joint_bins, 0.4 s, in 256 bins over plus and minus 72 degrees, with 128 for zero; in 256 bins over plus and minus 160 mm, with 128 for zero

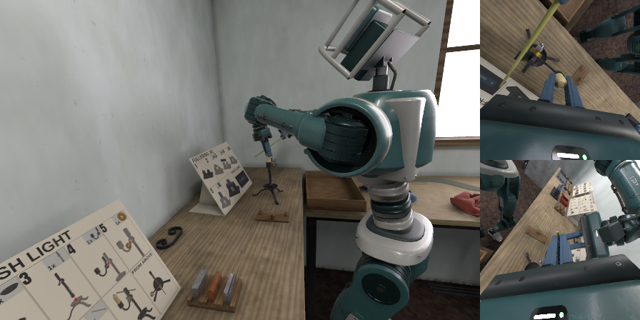R joints 91 55 -92 77 -20 87 32, 464 -192 319, -31 88 -36, 40 47 79, 3. L joints 103 -12 -107 43 -53 91 108, 489 -100 247, -25 -10 -96, -81 56 15, 19. Torso joints 474. Base. Camera -128 755 498, 66 -70 -25, -74 -67 -7

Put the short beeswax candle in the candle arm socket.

128 128 128 129 128 127 128 0 128 128 128 128 128 128 128 3 128 128 128 128
